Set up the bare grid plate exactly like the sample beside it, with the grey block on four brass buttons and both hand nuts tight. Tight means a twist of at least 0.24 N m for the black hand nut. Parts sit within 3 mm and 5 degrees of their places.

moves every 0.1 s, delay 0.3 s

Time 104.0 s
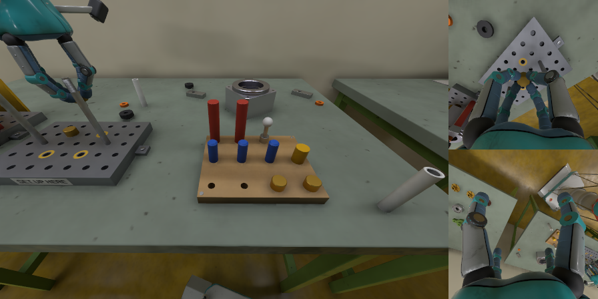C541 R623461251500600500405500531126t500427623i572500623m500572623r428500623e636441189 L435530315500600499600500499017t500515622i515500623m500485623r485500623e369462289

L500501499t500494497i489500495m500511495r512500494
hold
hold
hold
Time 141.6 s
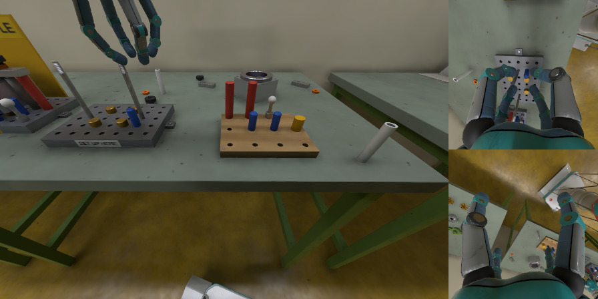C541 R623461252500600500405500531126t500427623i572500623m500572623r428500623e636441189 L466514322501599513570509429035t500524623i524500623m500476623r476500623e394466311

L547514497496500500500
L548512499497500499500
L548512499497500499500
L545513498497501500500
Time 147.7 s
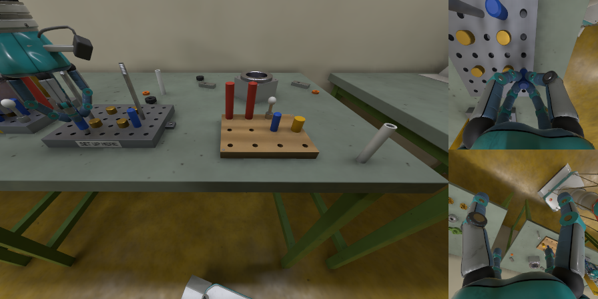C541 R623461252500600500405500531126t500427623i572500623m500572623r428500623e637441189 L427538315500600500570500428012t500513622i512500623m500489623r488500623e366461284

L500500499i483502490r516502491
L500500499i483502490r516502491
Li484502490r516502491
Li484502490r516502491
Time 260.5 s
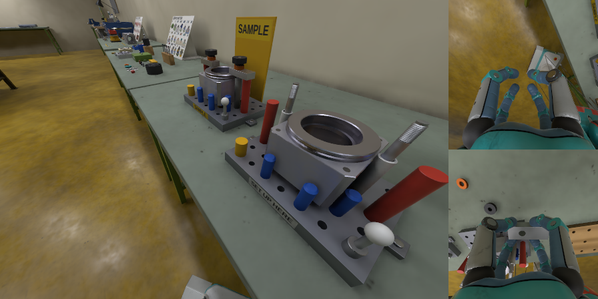C541 R576523285500600500466500406034t500477623i523500623m500525622r476500623e631462240 L413484319500600500572500570025t500519623i519500623m500481623r481500624e363443268

R456478488499494500500i477502489r525502488
R458480489499494500500i477502489m501479490r525502488
R469488492500496501500i477502489m501479490r525502488e478491518
R482496495500498501500i477502489m501479490r525502488
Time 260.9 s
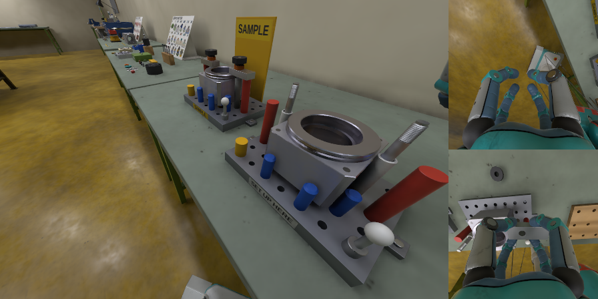C541 R556514281500600501475501403034t500477623i523500623m500525622r476500623e622458252 L413484319500600500572500570025t500519623i519500623m500481623r481500624e363443268

R493501498i477502488m501479490r525502487
R498502499500499500500i477502488m501479490r525502487
R499501500i477502488m501479490r525502487
Ri477502488m501479490r525502487
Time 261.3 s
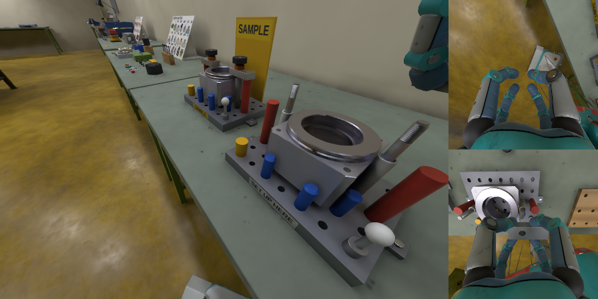C541 R542509277500600500481500402034t500477623i523500623m500525622r476500623e613455261 L413484319500600500572500570025t500519623i519500623m500481623r481500624e363443268

R500498499i477502488m501479490r525502487
Ri477502488m501479490r525502487
Ri477502488m501479490r525502487
Ri477502488m501479490r525502487
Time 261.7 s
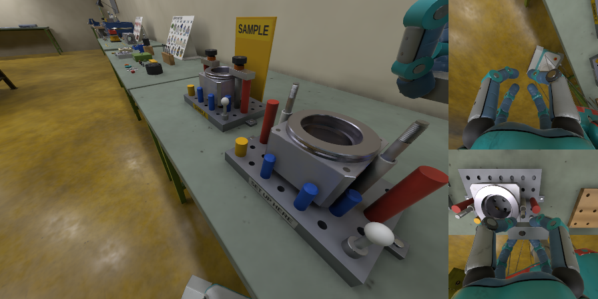C541 R542511277500600500482500402034t500477623i523500623m500525622r476500623e612456261 L413484319500600500572500570025t500519623i519500623m500481623r481500624e363443268

R501499500i477502488m501479490r525502487
R505503502i477503488m501479490r525502487
R508507504i477503488m501479490r525503487
R507508503500499500500i477503488m501479490r525503487
R504507501i477503488m501479490r525503487
R501504500i477503488m501479490r525503487
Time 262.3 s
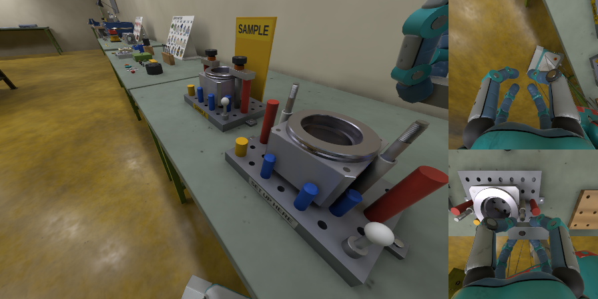C541 R543512278500600500482500402034t500477623i523500623m500525622r476500623e613456261 L413484319500600500572500570025t500519623i519500623m500481623r481500624e363443268

R499501499i477503488m501479490r525503487
R499500499i477503489m501479491r525503487
R499500499i477503489m501479491r525503487
Ri477503489m501479491r525503487
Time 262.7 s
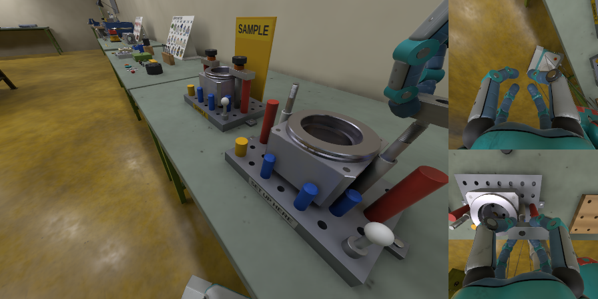C541 R545516279500600500483500402034t500477623i523500623m500525622r476500623e614459260 L413484319500600500572500570025t500519623i519500623m500481623r481500624e363443268

R499499499t500517491i477503489m501479490r525503487
R499499499i477503489m501479490r525503487
R500499499i477503489m501479491r525503487
R500500499i477503489m501479490r525503487
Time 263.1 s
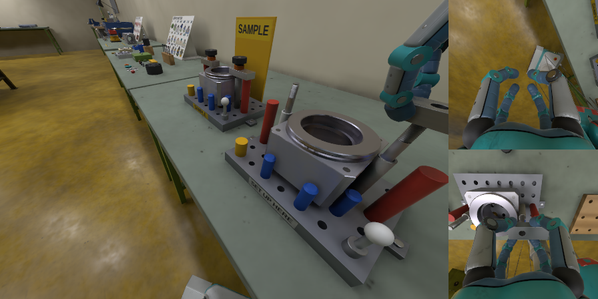C541 R544516279500600500483500402034t500477623i523500623m500525623r476500623e614459260 L413484319500600500572500570025t500519623i519500623m500481623r481500624e363443268

R500500499t500517492i477503489m501479490r525503487
Ri477503489m501479490r525503487
Ri477504489m501479490r525503487
Ri477504489m501479490r525503487
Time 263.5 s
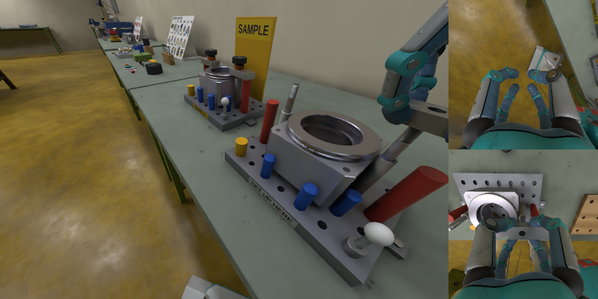C541 R544517279500600500483500402034t500477622i523500623m500525623r476500623e614460260 L413484319500600500572500570025t500519623i519500623m500481623r481500624e363443268

Ri477504489m501479490r525504487
R500499500i477504489m501479490r525504487
R500505499i477504489m501479490r525504487
R500512499i477504489m501479490r525504487
R500513499i477504489m501479490r525504487
R500512499i477504489m501479490r525504487
R500511499i477504489m501479491r525504487
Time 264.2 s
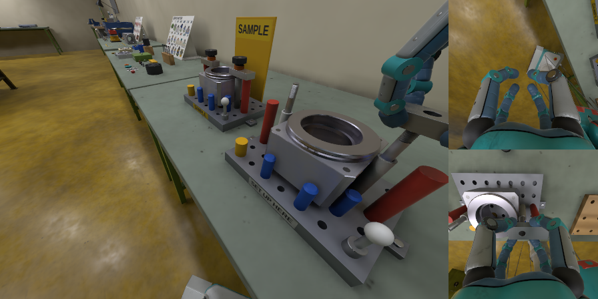C541 R544519279500600500483500402034t500477622i523500623m500525623r476500623e614461261 L413484319500600500572500570025t500519623i519500623m500481623r481500624e363443268

R500507499i478504489m501479491r525504487
R500502499i477504489m501479491r525504487
R500499499i477504489m501479490r525504487
Ri477504489m501479490r525504487
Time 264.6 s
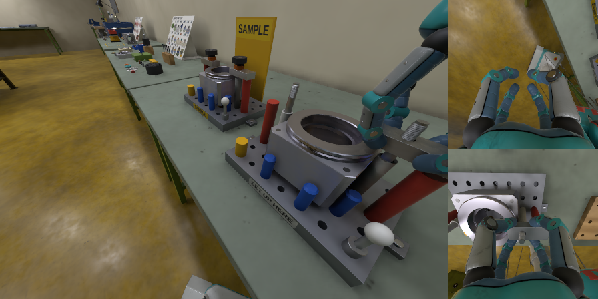C541 R544525279500600500483500402034t500477622i523500623m500525622r476500623e614465261 L413484319500600500572500570025t500519623i519500623m500481623r481500624e363443268

Ri477504489m501479490r525504487
R500499499t500513494i482502492m501484493r519502491
R500498499t500504498i494501498m500494498r507501497
Rt500499500i501500500m500501500r499500500
R500497499t500498500i502500500m500502500r498500500
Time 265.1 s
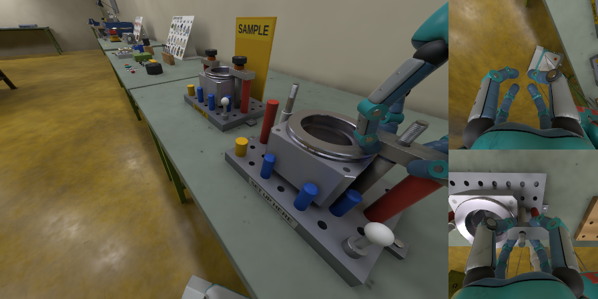C541 R544526279500600500483500402034t500477622i523500623m500525622r476500623e614465261 L413484319500600500572500570025t500519623i519500623m500481623r481500624e363443268

Rt500497500i503500500m500503500r497500500
R500495500t500496500i504500500m500504500r496500500
R500491500t500491500i510500500m500509500r492500500
R500476500m500509500r492500500
R503462498m500505500r495500500
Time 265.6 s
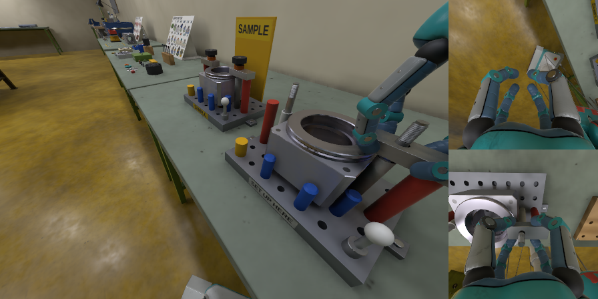C541 R544526279500600500483500402039t500475623i525500623m500527623r473500623e614465261 L413484319500600500572500570025t500519623i519500623m500481623r481500624e363443268

R519467493500503500500i503500500m500501500
R536482488500506500500e529485468
R546497485500507500500
R549505484500507500500
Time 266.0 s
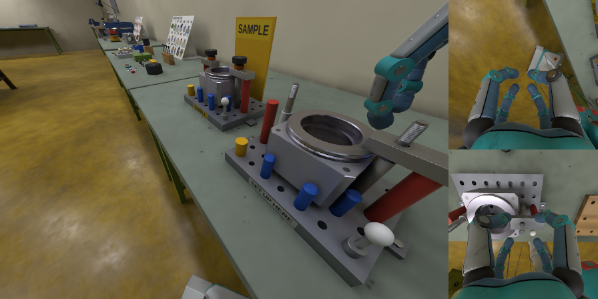C541 R544519279500600500483500402055t500466623i533500623m500535623r466500623e615460260 L413484319500600500572500570025t500519623i519500623m500481623r481500624e363443268

R549509484500507500500
R550509484500507500500
R550509483499507499500
R550509483499507499500
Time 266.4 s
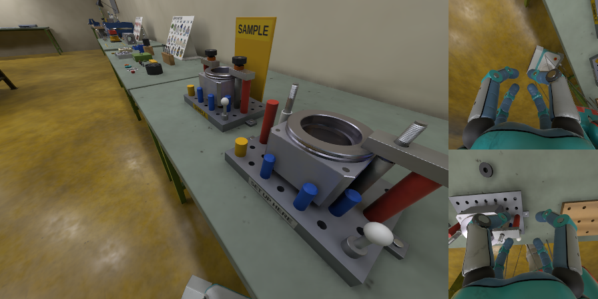C541 R563514273500600500473500404056t500465623i535500623m500535623r465500623e629457243 L413484319500600500572500570025t500519623i519500623m500481623r481500624e363443268

R550510484500507500500
R550509484500507500500
R550509483500507500500
R549509483500508500500
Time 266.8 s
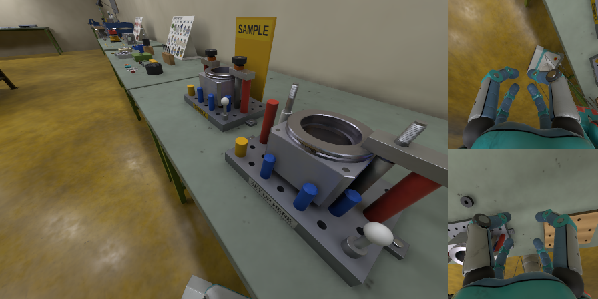C541 R586519266500600500462500407056t500465623i535500623m500535623r465500623e640457218 L413484319500600500572500570025t500519623i519500623m500481623r481500624e363443268

R548510482500508499500
R548510480500507499500
R547510478500507500500
R547510477500508500500
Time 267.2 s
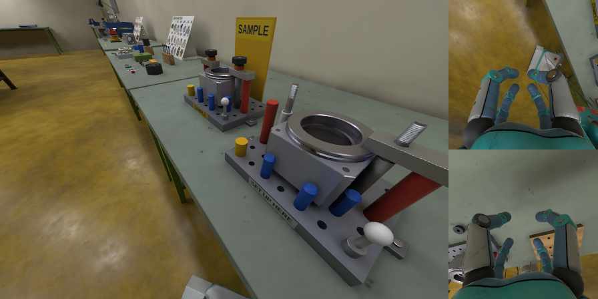C541 R608523259499600500452500412056t500465623i535500623m500535623r465500623e641453196 L413484319500600500572500570025t500519623i519500623m500481623r481500624e363443268

R546510476500508500500
R545510474500508500500
R545510474500508499500
R545510474500508499500
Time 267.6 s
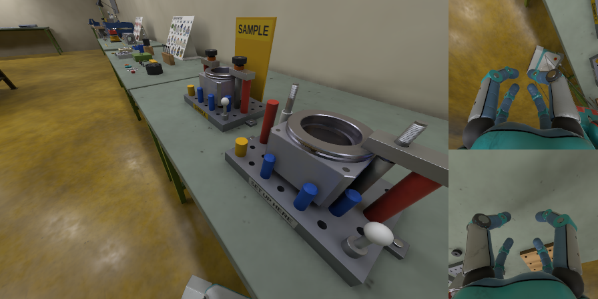C541 R629529249500600500442500418056t500465623i535500623m500535623r465500623e638449183 L413484319500600500572500570025t500519623i519500623m500481623r481500624e363443268

R545510474500508500500
R546510473500508500500
R545510473500508500500
R544511474500508500500
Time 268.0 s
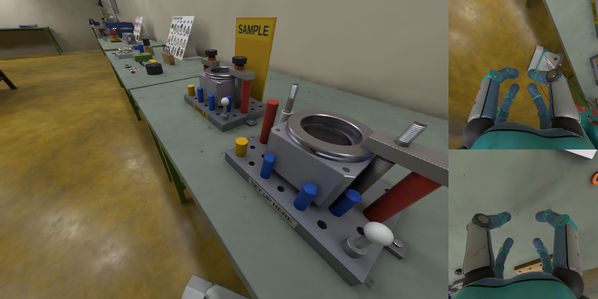C541 R650534238500600500433500426056t500465623i535500623m500535623r465500623e635446176 L413484319500600500572500570025t500519623i519500623m500481623r481500624e363443268

R542514476500508499500
R538516478499507499500
R523511487
R507504496500501500500
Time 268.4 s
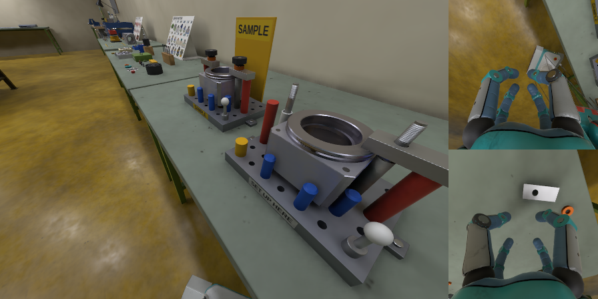C541 R670539226499600500424500435056t500465623i535500623m500535623r465500623e635447176 L413484319500600500572500570025t500519623i519500623m500481623r481500624e363443268

R500501499
hold
hold
hold
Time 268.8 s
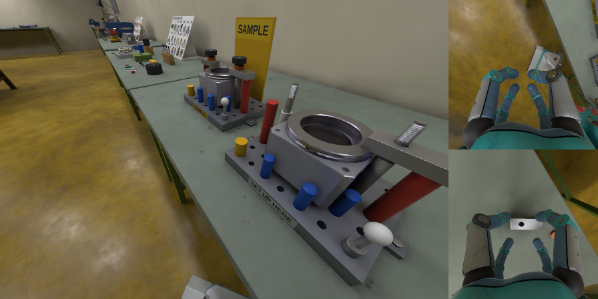C541 R681544220500600500420500440056t500465623i535500623m500535623r465500623e637451179 L413484319500600500572500570025t500519623i519500623m500481623r481500624e363443268

hold
R498502501500501500500t500497500i503500500m500503500r497500500
R497506501500502500500
R497511501
R498514501
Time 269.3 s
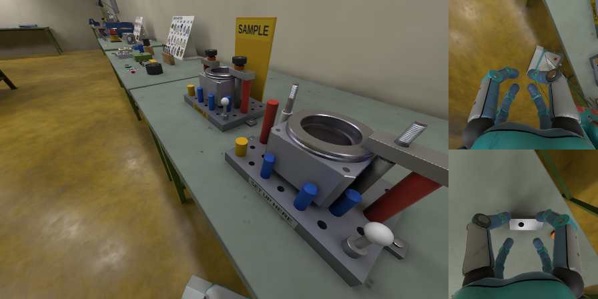C541 R680545220500600500420500440056t500465623i535500623m500535623r465500623e637451179 L413484319500600500572500570025t500519623i519500623m500481623r481500624e363443268

R499513500
R500509499
R500504499
hold
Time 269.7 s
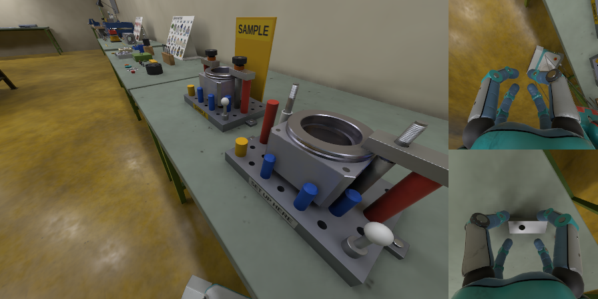C541 R679549221500600500419500441061t500462623i537500623m500537623r463500623e638453181 L413484319500600500572500570025t500519623i519500623m500481623r481500624e363443268

hold
R500499500t500504500i496500500m500496500r504500500
R500498500i495500500m500495500r505500500
Rt500504500
Rt500504500i495500500m500495500r505500500
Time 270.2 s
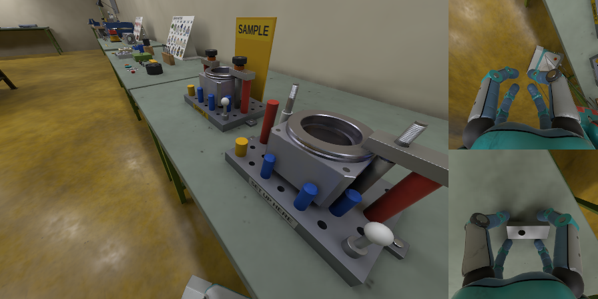C541 R679552221500600500419500441061t500462623i538500623m500537623r463500623e639454181 L413484319500600500572500570025t500519623i519500623m500481623r481500624e363443268

Rt500504500i495500500m500495500r505500500
Rt500504500i495500500r505500500
Rt500504500i495500500m500495500r505500500
Rt500504500i495500500m500495500r505500500
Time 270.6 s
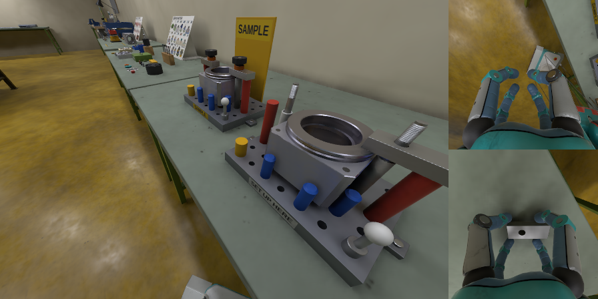C541 R679552221500600500419500441051t500467623i532500623m500532623r468500623e639454181 L413484319500600500572500570025t500519623i519500623m500481623r481500624e363443268

Rt500504500i495500500r505500500
Rt500504500i499500500m500495500r505500500
Rt500499500i501500500m500500501r502500500
Rt500505498i490500496m500491497r509500497
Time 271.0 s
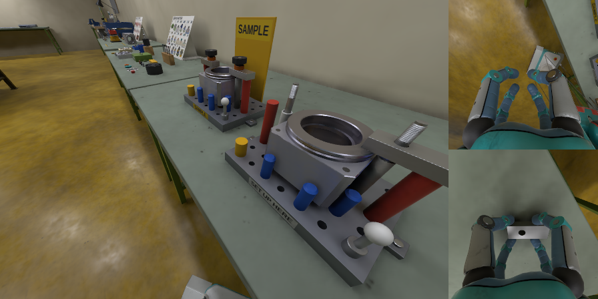C541 R679552221500600500419500441041t500472623i527500623m500527623r473500623e639454181 L413484319500600500572500570025t500519623i519500623m500481623r481500624e363443268

Rt500512495i480500491m500482492r517500492
Ri480500492
Ri483500493
Rr515500494
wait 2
